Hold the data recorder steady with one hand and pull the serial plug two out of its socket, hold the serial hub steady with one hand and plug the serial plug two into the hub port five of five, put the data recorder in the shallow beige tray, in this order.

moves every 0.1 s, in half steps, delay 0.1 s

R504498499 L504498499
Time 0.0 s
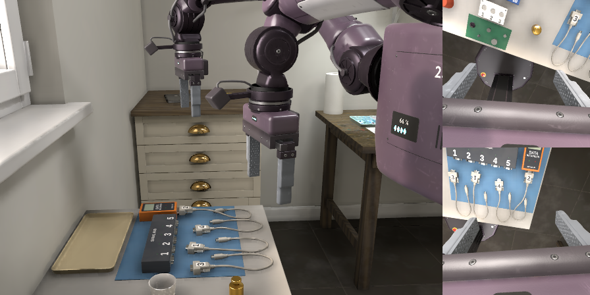C517 R479549493500600500470500595110e550475515 L517562401500600500469500595110e547485334

B500498499
B500493496
L502500499 B499486493
B499480489
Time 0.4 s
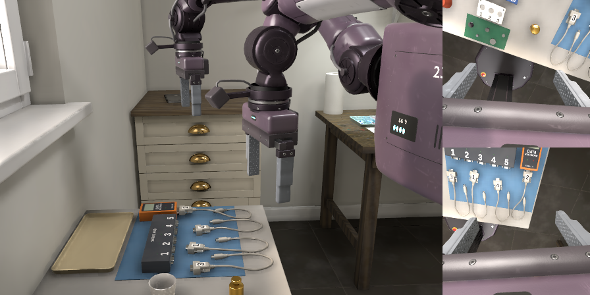C517 R479549495500600500470500595110e550475516 L517562403500600500470500595110e546485336

B499473485
B499467481
B498462479
B497457477
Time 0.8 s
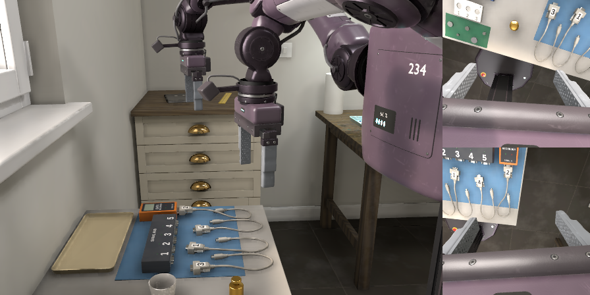C517 R480549514500600500475500597110e552475530 L513562421500600500475500597110e540485350

B497453474
B497449472
B497447470
L502498499 B497445470
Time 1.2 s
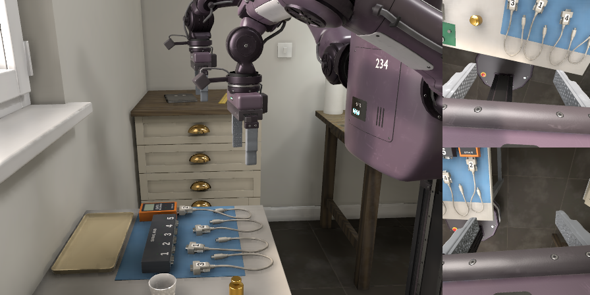C517 R484549545500600500483500599110e557475554 L509562450500600500483500598110e530485376

B496444469
B496444469
B497445469
B497445470
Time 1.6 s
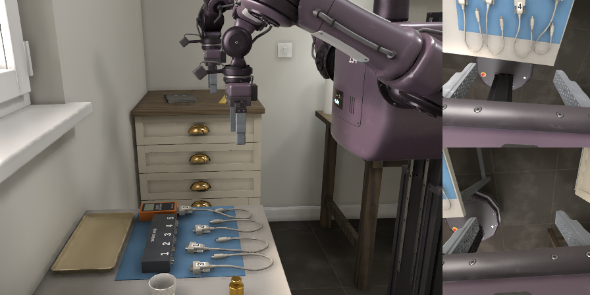C517 R492549581500600500493500600110e565475582 L507562484500600500492500600110e522485407

B497448472
B497451473
B497455475
B498459477
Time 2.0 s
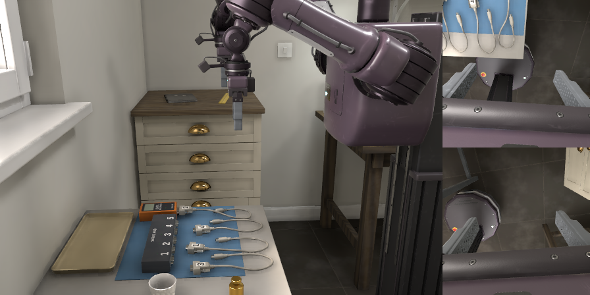C517 R501549613500600500501500600110e575475608 L509562514500600500501500600110e516485437

B498464480
B499470483
R501498496 B499476487
B499483491
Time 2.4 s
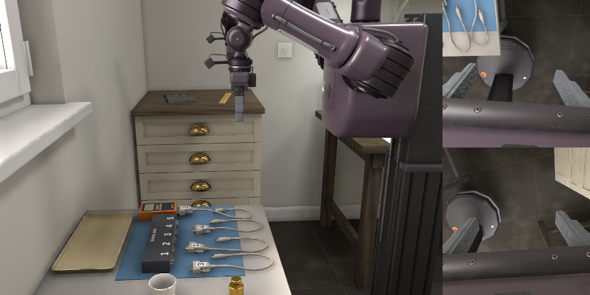C517 R510549634500600500507500600110e583475626 L511562535500600500507500600110e514485459

B499490494
B500496497
hold
hold
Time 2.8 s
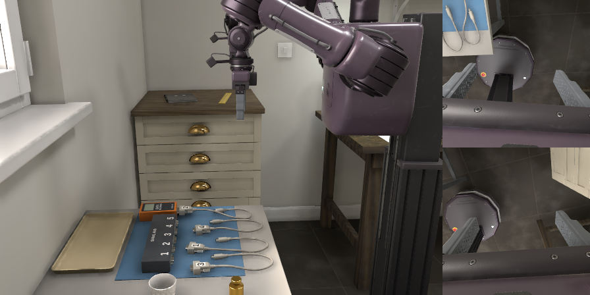C517 R512549639500600500509500600110e586474632 L512562540500600500508500600110e514485466

hold
hold
hold
hold
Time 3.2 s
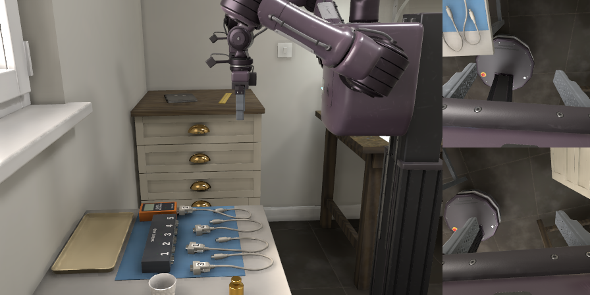C517 R512549639500600500509500600110e586475631 L512562540500600500508500600110e514485466

hold
hold
L492506492500486500462e502496499
L482512486500470500500e506488492
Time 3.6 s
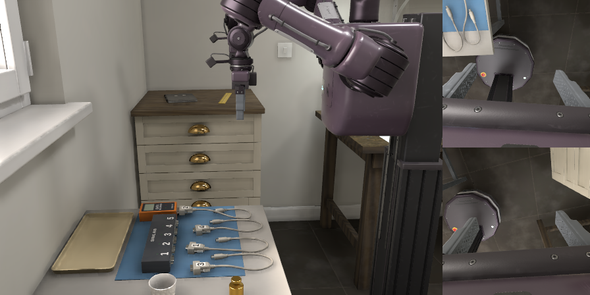C517 R512549639500600500509500600110e586475632 L512562540500600500507500600110e514485466

L472516481500458500500e511480489
L466520476500450500500e513474488
L462520475501444502500e516472489
L462522473501442502500e512480492
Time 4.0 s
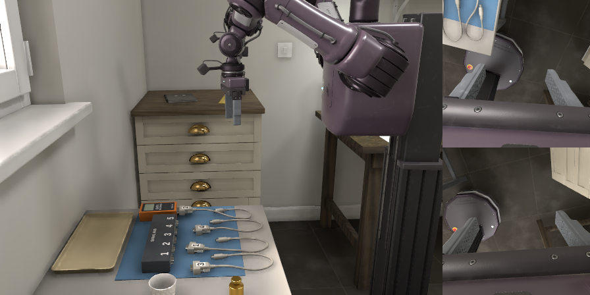C517 R512549639500600500509500600110e586475632 L505566536500600500473500596079e516481464

L462522473502444499500e499500490
L460522474502444499500
L460522474500444500500
L462524473500442500500
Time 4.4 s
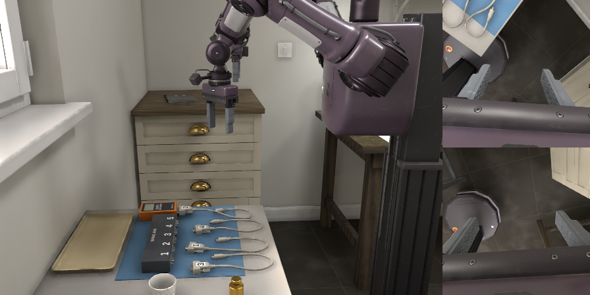C517 R512549639500600500509500600110e586474632 L496571530500600500434500575072e516480461

L462524475501442502500
L464522475501444502500
L462522475500444500500e493514498
L462522473500444500500e498506499
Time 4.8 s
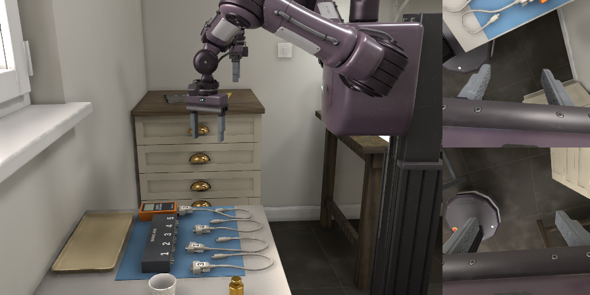C517 R512549639500600500509500600110e586475632 L488576525500600500411500545072e513486457

L462520473501444502500e494514500
L462522475501442502500
L462524473500442500500
L460524474500444500500
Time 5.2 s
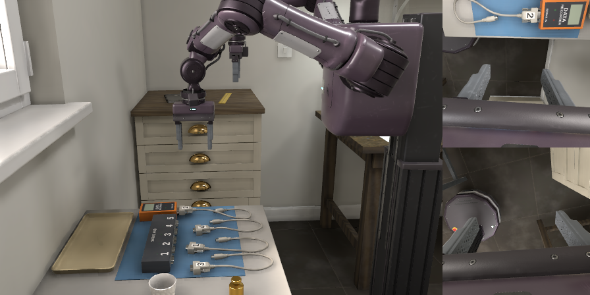C517 R512549639500600500509500600110e586475632 L478582519500600500400500496072e512489456

L462522475500444500500
L462522475501444502500
L462522475501444502500
L462522475500442500500
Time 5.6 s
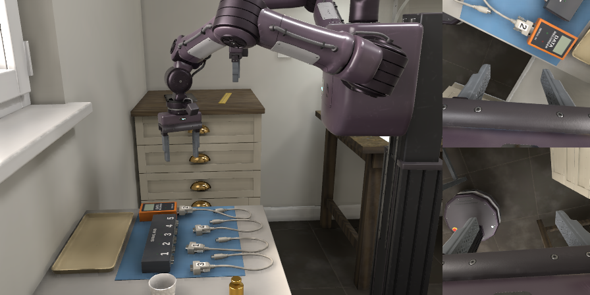C517 R512549639500600500509500600110e586475632 L468588514500600500411500454072e509495455

L462522475500444500500
L462522473498444501500
L462522473499444502500
L462522475501444502500
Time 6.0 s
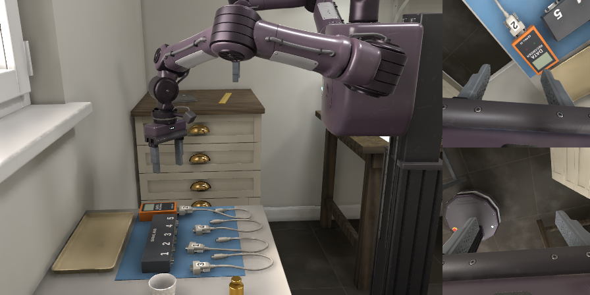C517 R512549639500600500509500600110e586475632 L461592509501600500435500424072e507502455

L462522475500442500500e495520520
L462522475500442500500e497514526
L463522477501446502500
L466520476501450502500
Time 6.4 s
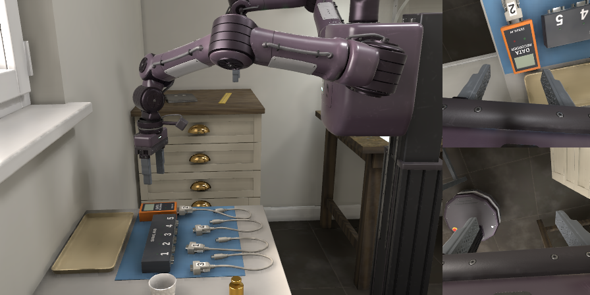C517 R512549639500600500509500600110e586475632 L451598504501600500479500402072e506506458

L472516481500458500500
L481512484500470500500
L492506492501484502500
L499500496
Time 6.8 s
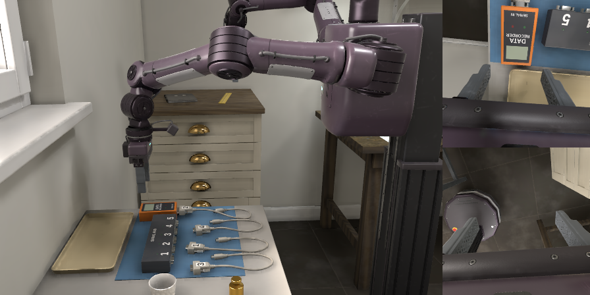C517 R512549639500600500509500600110e586475632 L445602500501600500508500400072e505512461

hold
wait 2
L503498497
hold
R504500501500502500500
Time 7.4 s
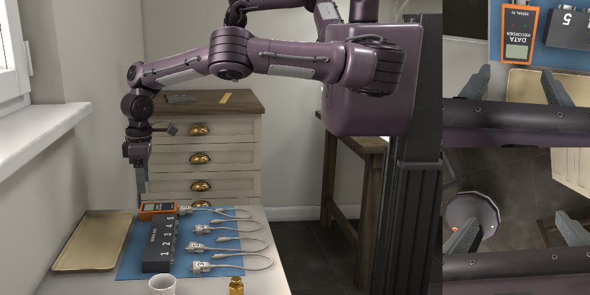C517 R512549639500600500509500600110e586475632 L444602500500600500508500400072e505512460

R505504505499504502500
R508510508497508503500
R510514514495510504500
R511520516493512504500
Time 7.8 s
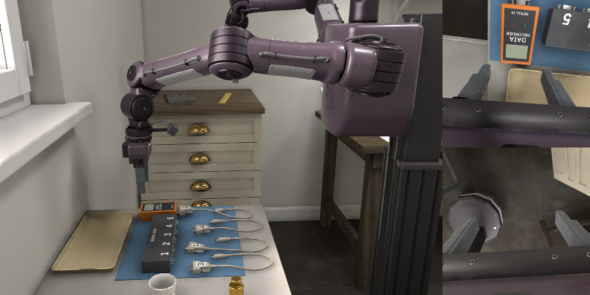C517 R513551640499600498513502599110e588477633 L444602500500600500508500400072e505512460

R513526515493516504500
R515534517491518505500
R513540515489518505500
R511548511487520506500
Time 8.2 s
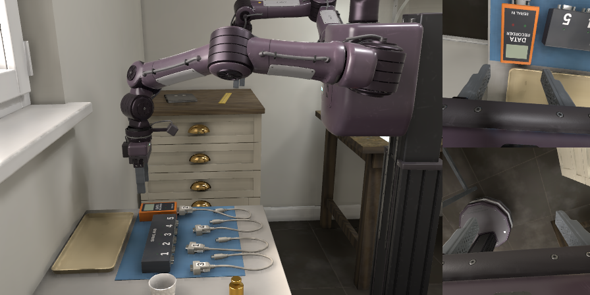C517 R515558645495599491525510596110e591484637 L444602500500600500508500400072e505512460

R510556506485520504500
R505564496484520502500e505566526
R501572487484520500500e499574525
R495578474482518501500e498580521
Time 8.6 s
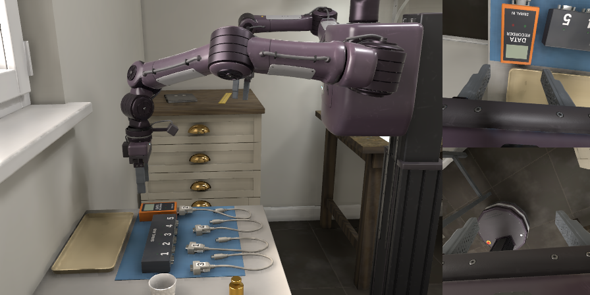C517 R515571646490598480539522589110e595497643 L445602500500600500508500400072e505512460

R489582460480516501500e490588517
R481584445479514500500e481590514
R472584429481512497500e469594509
R465582412482508497500e457600503
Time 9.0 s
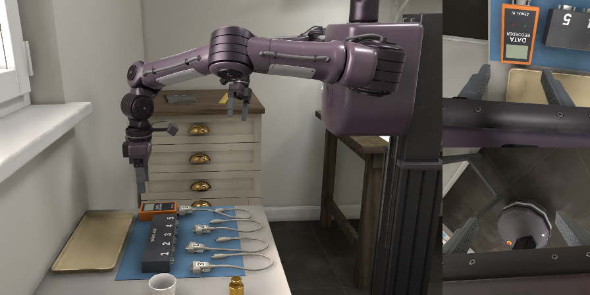C517 R512588638488594468548534581110e593514647 L445601500500600500508500400072e505512460

R457576396482504497500e446598494
R449564381482500497500e432592486
R447556369486496495500e423580478
R447546359491492496500e415570470
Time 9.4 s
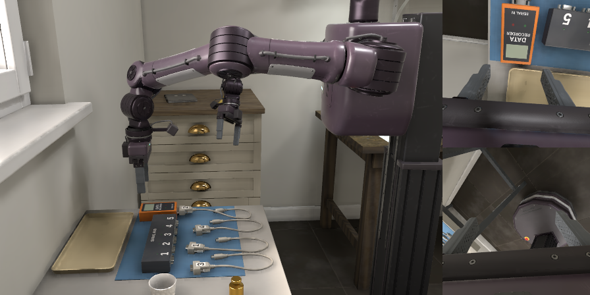C517 R501607612491588454553543573110e583534646 L444602500500600500508500400072e505512460

R447534353493488498500e406558462
R452524347496486499500e402546454
R456514346500484500500e400534447
R462504349504482501500e398522439
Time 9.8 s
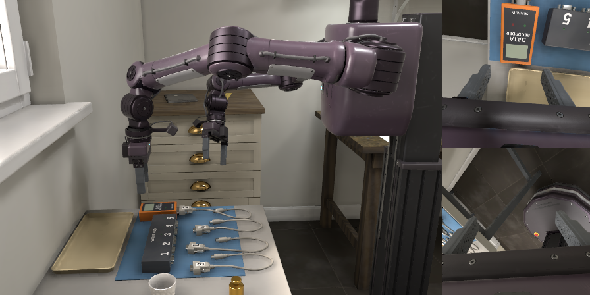C517 R490614579498586450546545576110e564547638 L444602500500600500508500400072e505512460

R468496353509480504500e401508434
R474492362512480507500e406498429
R481488370515480510500e411488425
R487484379518480512500e417476423
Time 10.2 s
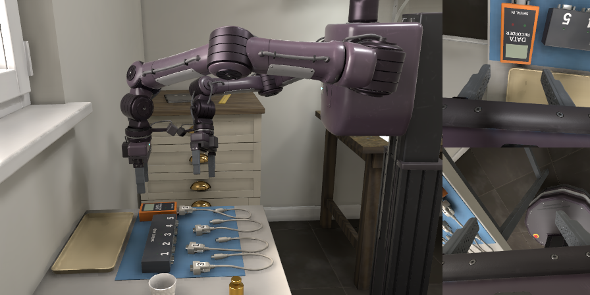C517 R483614548502590456533540585110e543549623 L444602500500600500508500400072e505512460

R491482391518482514500e424468421
R492482405519482516500e435464422
R494482417522482519500e443460422
R494482427522484521500e452458424
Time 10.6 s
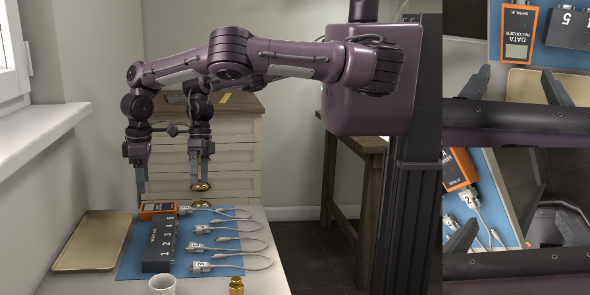C517 R481611527499595468518531593110e527543607 L444602500500600500508500400072e505512460

R495484437520486519500e461460428
R496484447518488520500e469460434
R494484456518490520500e475456439
R494486462516490520500e482462441
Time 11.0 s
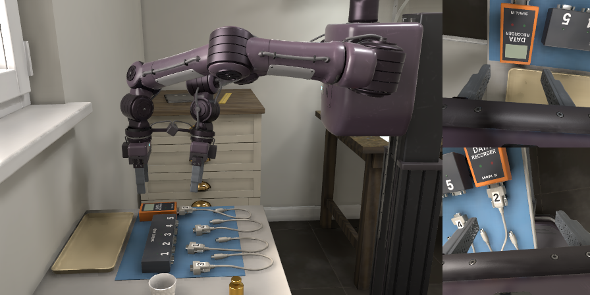C517 R479607511485598484502516599110e518533591 L444602500500600500508500400072e505512460

R494486471515490519500e488470447
R496486476513492517500e491470453
R497490480511494516500e494476462
R496490485508496512500e496478470
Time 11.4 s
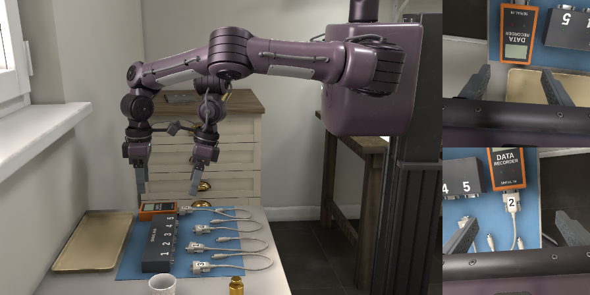C517 R477605505472596494494505600110e515525580 L444602500500600500508500400072e505512460

R497492490507496509500
R498494494504498505500
R501496498501498504500
R502498501501500502500
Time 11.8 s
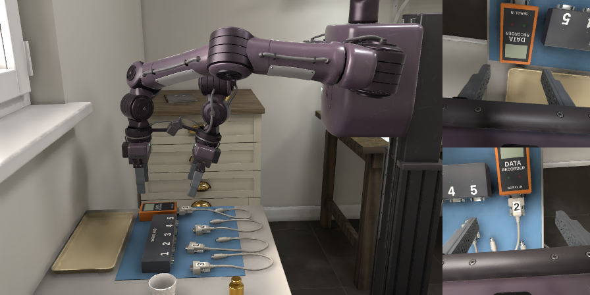C517 R476604503467594497492500600110e514522575 L444602500500600500508500400072e505512460

hold
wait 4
R504496501
hold
hold
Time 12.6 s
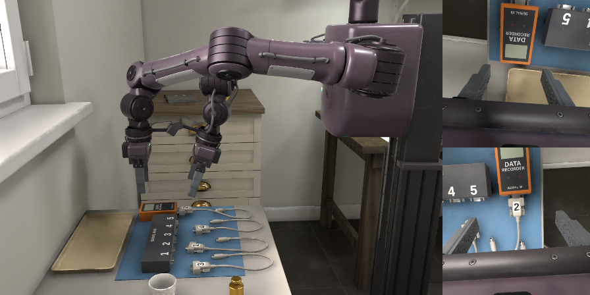C517 R476603503466594497492500600110e514522574 L444602500500600500508500400072e505512460

hold
R494520502500500500460 L504520501498500501503
R488542501500500500460 L505542503
R484552500500500500460 L505552503
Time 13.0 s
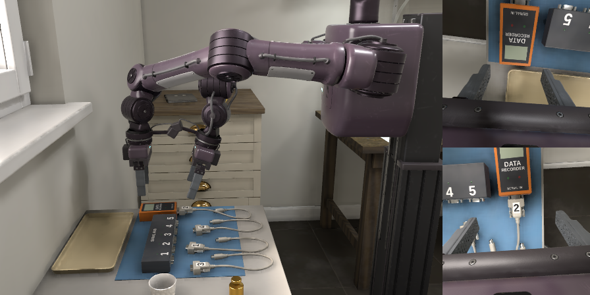C517 R476605503466594497492500600110e514523574 L445603500500600500508500400072e505513461

R482554501 L502550501500500500500
R485546500 L504544501500500500503
R490536501501498502460e502514491 L504536501
R492528500499498502462 L504530501
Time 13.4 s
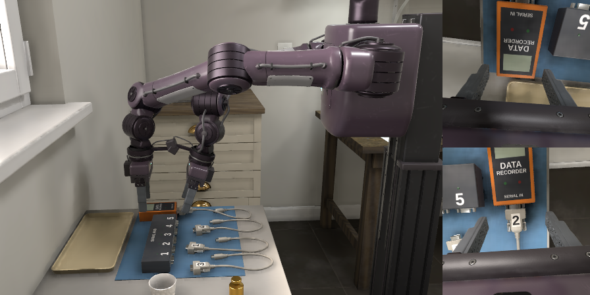C517 R471617502466594497492500600074e515529572 L445616500500600500508499400075e505519463

R494524500498500501500 L504526501
R496516501 L504516501
L504504499
hold
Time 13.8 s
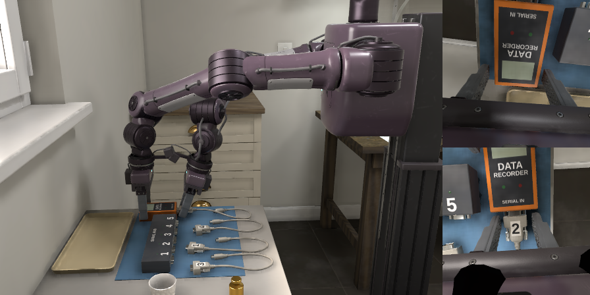C517 R470622502466594497491500600044e515531571 L445621500500600499508499400075e505523465

hold
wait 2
L506496500
L508496500
hold
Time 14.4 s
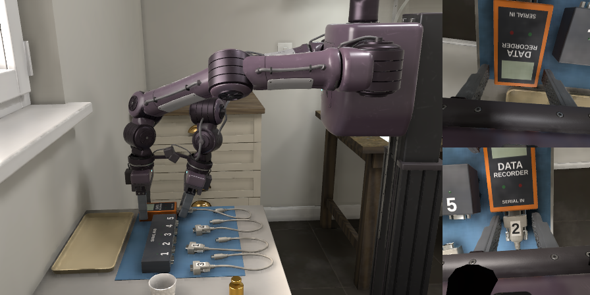C517 R470622502466594497491500600044e515531571 L445620500500600500508500400075e505523464

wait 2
R502498501500500500460 L504498501500500500460
R502498501500500500460 L504498501500500500460
R502498499500500500460 L504498501500500500460
hold
L504498499
